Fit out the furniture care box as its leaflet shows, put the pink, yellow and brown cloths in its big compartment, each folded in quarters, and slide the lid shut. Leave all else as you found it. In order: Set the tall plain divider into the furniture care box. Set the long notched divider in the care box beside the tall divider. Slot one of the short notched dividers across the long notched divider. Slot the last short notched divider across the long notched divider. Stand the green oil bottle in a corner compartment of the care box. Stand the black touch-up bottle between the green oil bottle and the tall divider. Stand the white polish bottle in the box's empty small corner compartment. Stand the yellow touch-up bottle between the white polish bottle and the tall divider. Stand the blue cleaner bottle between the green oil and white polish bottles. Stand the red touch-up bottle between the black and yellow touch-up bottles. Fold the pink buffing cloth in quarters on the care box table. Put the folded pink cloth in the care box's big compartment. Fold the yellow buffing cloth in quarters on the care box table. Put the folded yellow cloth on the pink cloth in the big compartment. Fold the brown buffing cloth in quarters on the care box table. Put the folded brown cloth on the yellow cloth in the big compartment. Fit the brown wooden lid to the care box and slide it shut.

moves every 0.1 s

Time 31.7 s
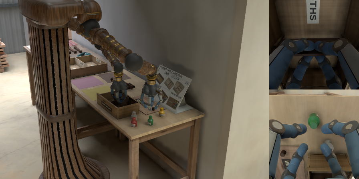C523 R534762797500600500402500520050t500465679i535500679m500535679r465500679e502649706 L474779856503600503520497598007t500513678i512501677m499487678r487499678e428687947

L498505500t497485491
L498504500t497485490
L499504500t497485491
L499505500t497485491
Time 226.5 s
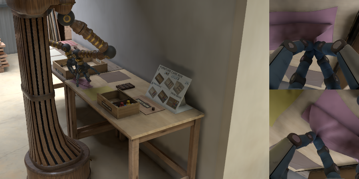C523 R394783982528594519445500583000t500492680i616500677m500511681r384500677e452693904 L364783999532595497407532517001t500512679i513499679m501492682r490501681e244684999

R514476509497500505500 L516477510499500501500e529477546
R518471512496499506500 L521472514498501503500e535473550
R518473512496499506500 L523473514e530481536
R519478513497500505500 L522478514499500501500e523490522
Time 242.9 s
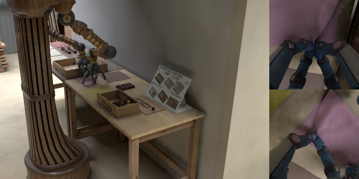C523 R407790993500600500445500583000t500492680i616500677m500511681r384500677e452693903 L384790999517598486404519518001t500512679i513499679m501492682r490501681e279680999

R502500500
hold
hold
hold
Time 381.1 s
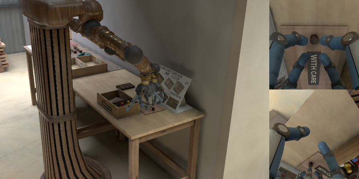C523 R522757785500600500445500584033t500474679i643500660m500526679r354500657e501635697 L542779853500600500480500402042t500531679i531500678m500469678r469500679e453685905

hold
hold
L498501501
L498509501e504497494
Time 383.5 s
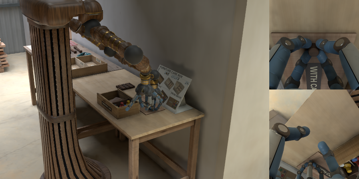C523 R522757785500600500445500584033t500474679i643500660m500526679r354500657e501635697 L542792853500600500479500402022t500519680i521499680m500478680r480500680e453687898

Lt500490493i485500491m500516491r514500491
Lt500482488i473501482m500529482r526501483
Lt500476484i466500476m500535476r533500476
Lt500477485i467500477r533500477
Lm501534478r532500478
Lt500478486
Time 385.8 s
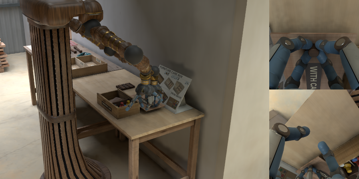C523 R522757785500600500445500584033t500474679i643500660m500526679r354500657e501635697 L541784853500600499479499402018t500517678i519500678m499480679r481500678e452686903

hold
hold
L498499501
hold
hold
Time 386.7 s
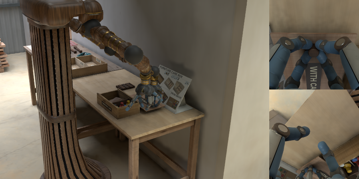C523 R522757785500600500445500584033t500474679i643500660m500526679r354500657e501635697 L541785853500600501479501402018t500517678i519500678m500480679r481500678e453686903

L499493501500500501500
L498487501
L498478501
L497471501
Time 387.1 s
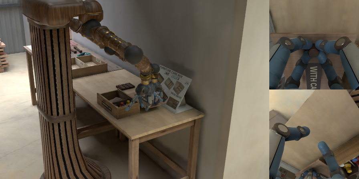C523 R522757785500600500445500584033t500474679i643500660m500526679r354500657e501635697 L541778853500600500479500402018t500517678i519500678m500480679r481500678e453685905

L497466502
L495466503e504490511
L491466506501501501500e502491515
L486467510e497495519
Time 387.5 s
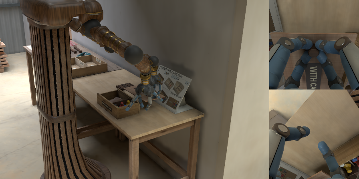C523 R522757785500600500445500584033t500474679i643500660m500526679r354500657e501635697 L539764855501600500478500402018t500517678i519500678m500480679r481500678e453683913

L480472515500502501500e492500523
L475477518500504502500e487503524
L472484519501505502500e486504523
L472490518501505501500e485505522
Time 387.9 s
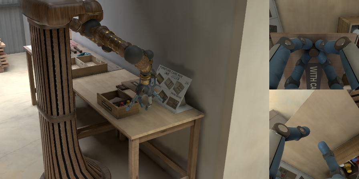C523 R522757785500600500445500584033t500474679i643500660m500526679r354500657e501635697 L529755863501600500473500404018t500517678i519500678m499480679r481500678e446685925

L472494518501506501500e483506521
L470495519501507502500e482506520
L468496519501508502500e480506521
L467497520501509502500e479506522
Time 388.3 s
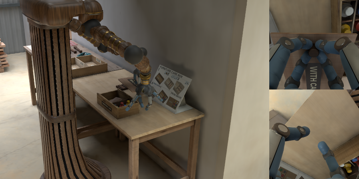C523 R522757785500600500445500584033t500474679i643500660m500526679r354500657e501635697 L516753870501600500463500407018t500517678i519500678m500480679r481500678e436689935

L468498519501509502500e479505521
L470498517501509501500t500479487i468498478r532498478e481503518
L477499512501507501500e486501513
L485500508501505502500e493500508
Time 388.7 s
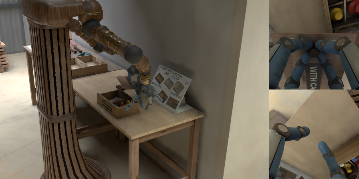C523 R522757785500600500445500584033t500474679i643500660m500526679r354500657e501634697 L505752877501600499452500412018t500517678i519500678m499480679r481500678e426692944

L492500503e499499503
Le502498500
hold
hold
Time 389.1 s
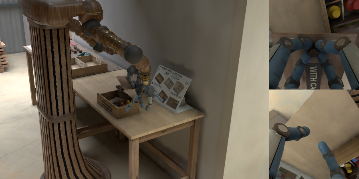C523 R522757785500600500445500584033t500474679i643500660m500526679r354500657e501635697 L504753877499600500451499413018t500517678i519500678m500480679r481500678e425692944

R498499501 L494499504501502500500
R497500502501500501500 L488498508502505499500
R496501504502500501500 L480498513501509499500
R496502505503500502500 L474499517501512500500e481498520
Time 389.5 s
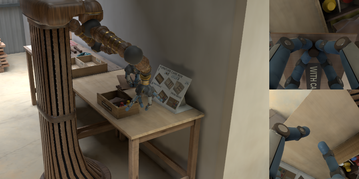C523 R521757786498600502445497584033t500474679i643500660m500526679r354500657e501635697 L498753881501600500443500418018t500517678i519500678m500480679r481500678e420692948

R495503505504500502500 L469499521501514501500e477496524
R495504506505500503500 L467499523501516501500e475493526
R494504507506500503500 L466499523501517501500e474491527
R495505506505500503500 L466499523501517501500e474489526
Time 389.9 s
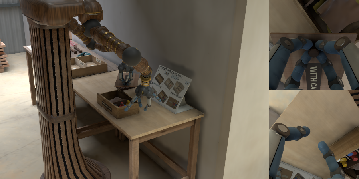C523 R519759789494599510446489583033t500474679i643500660m500526679r354500657e499637696 L484753890501600500424501434018t500517678i519500678m499480679r481500678e408690959

R494505506505500503500 L467499523501516501500e474487526
R494505507505500503500 L468499523501516501500e474486525
R494505507505500503500 L469499524501517501500e475484524
R495505507506500503500 L470499523501517501500i468497479m502536475r532498478e475482524
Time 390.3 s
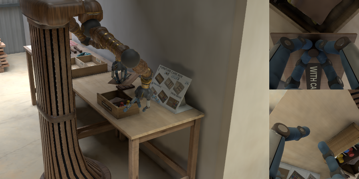C523 R517762792489598517446480582033t500474679i643500660m500526679r354500657e497640695 L471753900501600500410501456018t500517678i519500678m500480679r481500678e395684970

R495505507506500503500 L470499523501517501500e475480524
R494505507505500503500 L471499523501516501500e475479523
R494504507505500504500 L472499523501516501500e475479521
R494504507505500504500 L472499523501517501500e476478519
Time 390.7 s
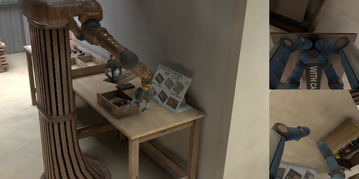C523 R515764796483595525448470580033t500474679i643500660m500526679r354500657e496643695 L458753910500600500402500479018t500517678i519500678m500479679r481500678e383675979

R495505506505500503500 L473498523501517500500e476476518
R495505506505500503500 L474498523501516500500e476475517
R494505507506500503500 L474499522500516500500e476473516
R495505507506500503500 L475500523500517500500
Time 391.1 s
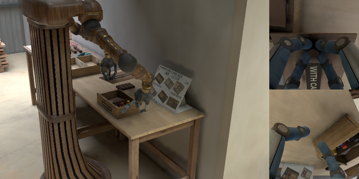C523 R513767799478592532449461577033t500474679i643500660m500526679r354500657e494646694 L447753919500600500400500505018t500517678i519500678m500479679r481500678e371665986

R495505507505500503500 L476499523501517500500
R495505507505501503500 L476499524501516500500
R494505507505500503500 L476500524500516500500
R494505506505500503500 L475501524500516500500
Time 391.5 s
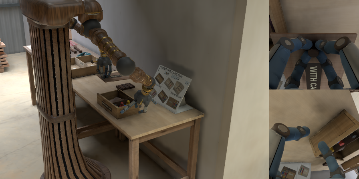C523 R511769802474588539451453574033t500474679i643500660m500526679r354500657e491651695 L437753929500600500405500530018t500517678i519500678m500479679r481499678e361652991

R495506506505500503500 L476500523500517500500
R495506507505500503500 L476500523500517500500
R495505507505500503500 L477501523500516499500
R494505507506500503500 L478502523500516499500
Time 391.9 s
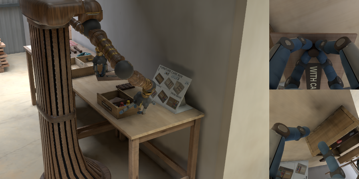C523 R509772805470584546454445570033t500474679i643500660m500526679r354500657e489657695 L426754939500600500415500553018t500517678i519500678m500479679r481500678e351640993

R495506505505500503500 L479501522500517499500e486471503
R495506506505500503500e497512504 L480501521501516499500e489471503
R495506506505500503500 L481501520501516499500e489473502
R495506506505500503500 L482502519500517500500e491477501
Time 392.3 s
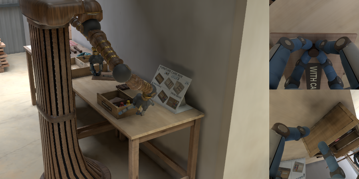C523 R507775808465578552457438565033t500474679i643500660m500526679r354500657e486662696 L418755948500600500431500573018t500517678i519500678m500479679r481499678e345628994

R495506506505500503500 L483502519500517500500e486487498
R495505506505500503500 L484502517500516499500e479494496
R494506506505500503500 L486502515500516499500e476500495
R494506506505500503500 L487502514500516499500t500480488m501537474e477503494
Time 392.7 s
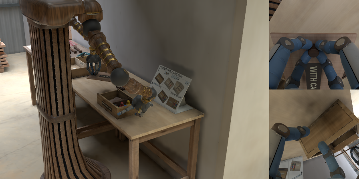C523 R505777811462572557460431560033t500474679i643500660m500526679r354500657e483669698 L412757956499600500452500588018t500517678i519500678m500479679r481499678e338624993

R495506506505500503500 L488503514500517499500e479503494
R496506506505500504500 L489504513500517499500e481504494
R495506506505500504500 L489505512500516499500e482507493
R495506506506501503500 L490505512500516499500e482507493
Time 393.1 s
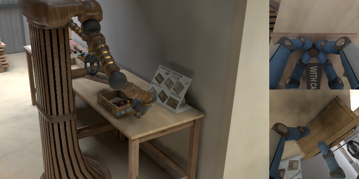C523 R503780814458565563464424555033t500474679i643500660m500526679r354500657e480676700 L407759962500600500475500597018t500517678i519500678m499480679r481500678e329626990

R495506506506500503500 L490506511500517499500e489501496
R495507506505500503500 L491506510499517499500e493500497
R495507506505500503500 L492507509499516499500e492504496
R495506506505500503500 L493507508500516499500e495504497
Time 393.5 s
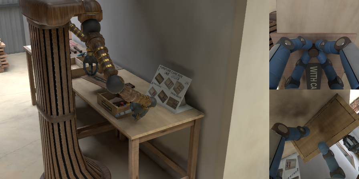C523 R501783817455558568468418548033t500474679i643500660m500526679r354500657e476682704 L403762966500600500501500600018t500517678i519500678m499480679r481500678e325627988

R496505505504500503500 L493507507500515499500e494507496
R497504504503500502500 L494506506500513499500e492509495
R497503503503500501500 L496504503499510499500e495508496
L498502501499506500500
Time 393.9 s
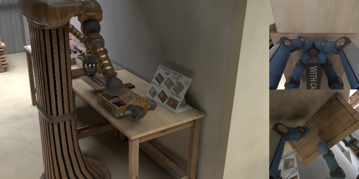C523 R499784819453553571471415544033t500474679i643500660m500526679r354500657e474687707 L402765969500600499519501598018t500517678i519500678m499480679r481500678e322630987

L499500500500503500500
L499499500
R499500499
hold
L499499499499500499500
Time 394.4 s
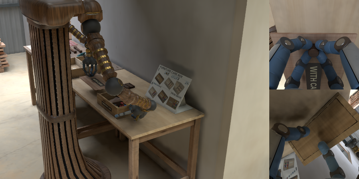C523 R499784819453553571471415544033t500474679i643500660m500526679r354500657e474687707 L402765969499600500520500598018t500517678i519500678m499480679r481500678e323630987

hold
hold
L500499498
R499500500 L501500498t500481488i469496479m502537473
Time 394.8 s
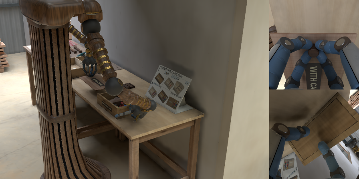C523 R499784819453553571471415545033t500474679i643500660m500526679r354500657e474687707 L402766969500600500521500598018t500517678i519500678m499480679r481500678e322630987

L501502497
R499499501 L501503496
R499499501 L502504495498500499500
L502504495
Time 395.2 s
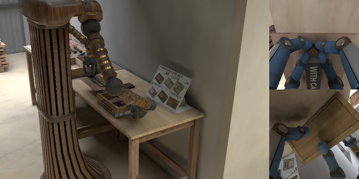C523 R499784820453553571471415545033t500474679i643500660m500526679r354500657e474687707 L403768967500600499520501598018t500517678i519499678m500480679r481500678e323632987

R498500500 L502503495
R498500501 L503502494
R498499501 L503502494499500499500
L502502494
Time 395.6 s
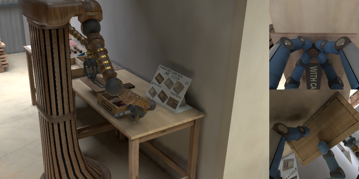C523 R499784820453553571471415544033t500474679i643500660m500526679r354500657e474687707 L404769965501600498521501598018t500517678i519499678m500480679r481500678e324634987

R498500500 L502502494
R498500501 L503502494499499499500
L503501494
R499499501 L502501494498500499500
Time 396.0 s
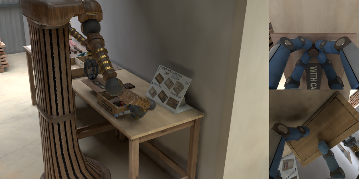C523 R498784821453553571471415545033t500474679i643500660m500526679r354500657e474688707 L406770963501600498520502598018t500517678i519499678m500480679r481500678e325637987

L502500494
L501500496
L501499497
hold
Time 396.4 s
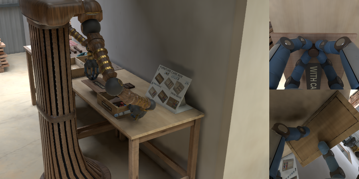C523 R498784821453553571471415544033t500474679i643500660m500526679r354500657e474688707 L406771962501600497520503598018t500517678i519499678m500480679r481500678e326637987

hold
R499500500
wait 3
R499499499 L500499498
L500499497t499482489m502538472r532497478
hold
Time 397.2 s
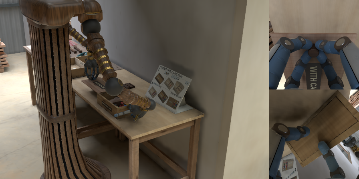C523 R498784821453553571471415545033t500474679i643500660m500526679r354500657e474688707 L407771961501600497520503598018t500517678i519499678m500480679r481499678e326638987

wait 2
L500499499
L500500498
L500501498
L500501498
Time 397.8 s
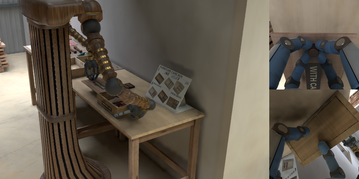C523 R498784821453553571471415545033t500474679i643500660m500526679r354500657e474688707 L407771961501600497520503598018t500517678i519499678m500480679r481499678e326638987

L500501498500500500500
hold
L500501498
L500501498500500499500
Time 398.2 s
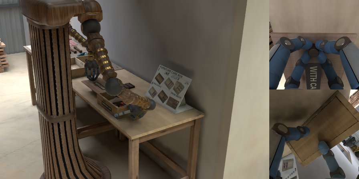C523 R498784821453553571471415545033t500474679i643500660m500526679r354500657e474688707 L407772960501600498520502598018t500517678i519499678m500480679r481499678e327639987

L500500497
L501499496
L502499496
L502499496
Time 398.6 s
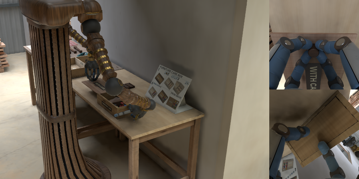C523 R498784821453553571471415544033t500474679i643500660m500526679r354500657e474688707 L408772959501600498520502598018t500517678i519499678m500480679r481499678e327640987

L502499495
L502499495
L501499495
L501499496
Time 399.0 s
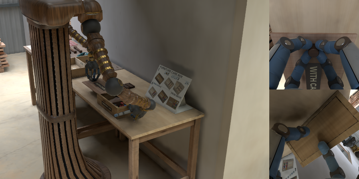C523 R498784821453553571471415545033t500474679i643500660m500526679r354500657e474688707 L409772958501600498520502598018t500517678i519499678m500480679r481499678e328641987

L502499496
L502499495
L502499494
L502499494
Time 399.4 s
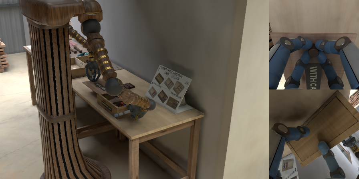C523 R498784821453553571471415545033t500474679i643500660m500526679r354500657e474688707 L410772956501600498520502598018t500517678i519499678m500480679r481499678e329643987

L503499495
L503499495
L502499494
L502499494
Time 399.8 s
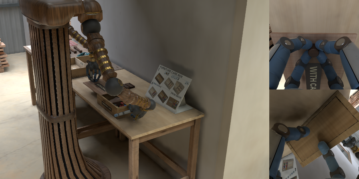C523 R498784821453553571471415545033t500474679i643500660m500526679r354500657e474688707 L412773954501600498520502598018t500517678i519500678m500480679r481499678e331644987

L502499494
L503499494
L503499494500500500500t499482490i469495479m502539471
L502499495
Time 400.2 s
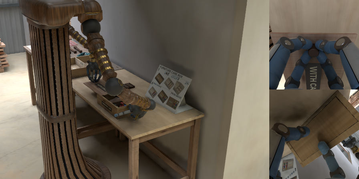C523 R498784821453553571471415544033t500474679i643500660m500526679r354500657e474688707 L413773952501600498520502598018t500517678i519499678m500480679r481499678e332645988

L502499495
L501499496
hold
hold
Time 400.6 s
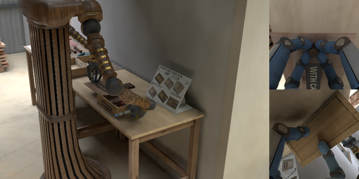C523 R498784821453553571471415544033t500474679i643500660m500526679r354500657e474688707 L414773950501600498520502598018t500517678i519499678m500480679r481499678e333646988

hold
L500499498
L502499496
L503499495
L502499495
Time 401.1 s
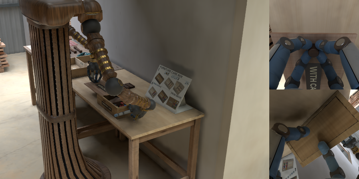C523 R498784821453553571471415544033t500474679i643500660m500526679r354500657e474688707 L415773949501600498520502598018t500517678i519499678m500480679r481499678e334647988

L502499494
L502499494
L502499494
L502499494
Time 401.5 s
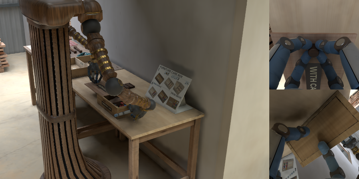C523 R498784821453553571471415544033t500474679i643500660m500526679r354500657e474688707 L416772947501600498520502598018t500517678i519499678m500480679r481499678e335648988

L503499494
L503499495
L502499495
L502499495
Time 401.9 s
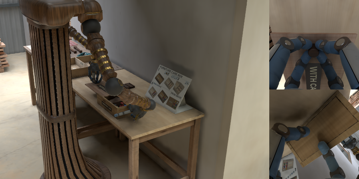C523 R498784821453553571471415544033t500474679i643500660m500526679r354500657e474688707 L418773945501600498520502598018t500517678i519499678m500480679r481499678e337650988

L502499494
L502499494
L502499494
L502499495e502506498
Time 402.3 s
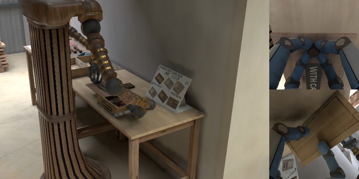C523 R498784821453553571471415544033t500474679i643500660m500526679r354500657e474688707 L419772943501600498520501598018t500517678i519499678m500480679r481499678e338651988

L502499495
L502499494
L502499494
L502499494
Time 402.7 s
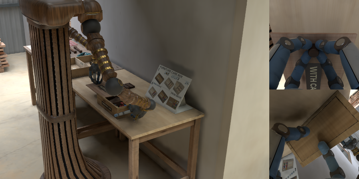C523 R498784821453553571471415544033t500474679i643500660m500526679r354500657e474688707 L420772941501600498520502598018t500517678i519499678m500480679r481499678e339653987

L502499495
L503499495
L502499495
L502499495
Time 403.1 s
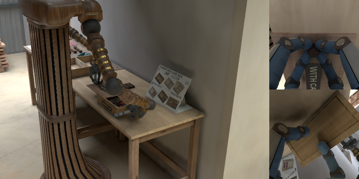C523 R498784821453553571471415544033t500474679i643500660m500526679r354500657e474688707 L422772939501600498520502598018t500517678i519499678m500480679r481499678e341655987

L502499495
L503499494
L503499494
L502499495
